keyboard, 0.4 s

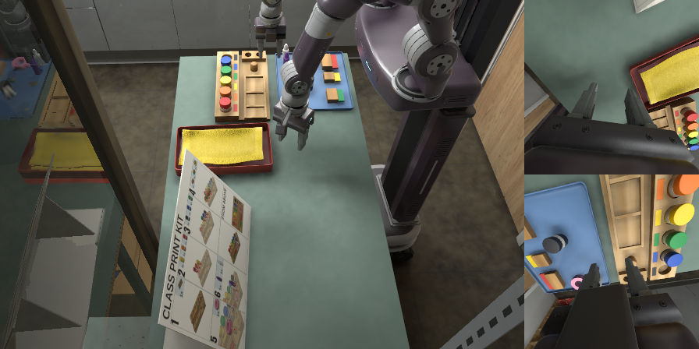R 24 993 1210, -1 100 0, -100 -1 -4, 48. L 80 950 800, 1 100 0, -84 1 55, 50. Base. Camera 1120, 0 81 58, 100 0 0

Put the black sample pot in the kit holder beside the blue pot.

R> d68 f4 s20
